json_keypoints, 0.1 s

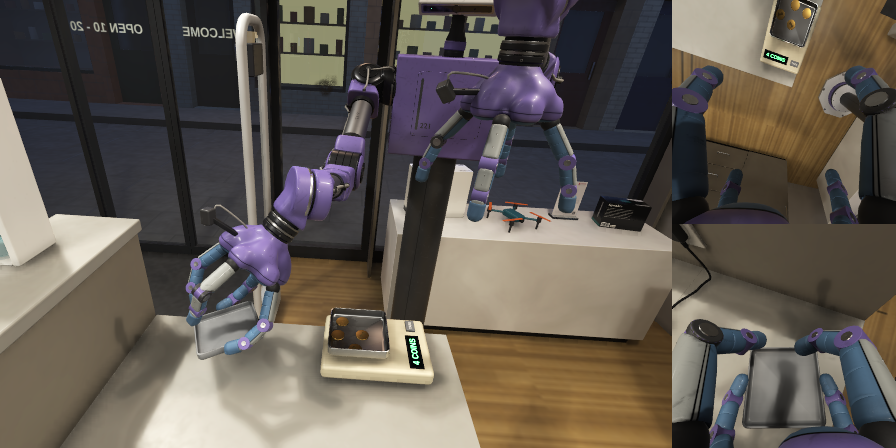R 862 -450 112, 41 -54 -73, -83 12 -55, 93, tips 0 -44 174, 32 0 171, 18 69 178, -69 -18 178. L 737 -10 345, 0 0 -100, -36 -93 0, 195, tips 0 110 179, 110 0 179, 0 -110 179, -110 0 179. Camera 1320 -184 544, -89 -11 -45, -14 99 4
{"right": {"points": [812.4, -385.0, 200.3, 908.8, -456.6, 143.8, 815.2, -443.4, 81.1], "thumb": [0.0, -44.0, 173.9], "index": [32.1, 0.0, 171.2], "middle": [17.8, 69.0, 177.7], "ring": [-69.2, -17.8, 177.6]}, "left": {"points": [737.0, -10.3, 465.5, 698.2, -110.7, 345.4, 776.1, 90.1, 345.5], "thumb": [0.0, 109.8, 178.8], "index": [109.9, 0.0, 178.8], "middle": [0.0, -109.9, 178.8], "ring": [-109.9, 0.0, 178.8]}}

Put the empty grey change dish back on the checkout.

{"right": {"points": [820.0, -383.1, 161.1, 906.9, -464.1, 109.0, 825.0, -457.5, 55.0], "thumb": [0.0, -44.4, 174.4], "index": [32.7, 0.0, 171.1], "middle": [-0.2, 42.4, 174.0], "ring": [-42.5, -0.3, 174.0]}, "left": {"points": [736.9, -10.2, 465.5, 698.0, -110.7, 345.5, 775.9, 90.1, 345.4]}}
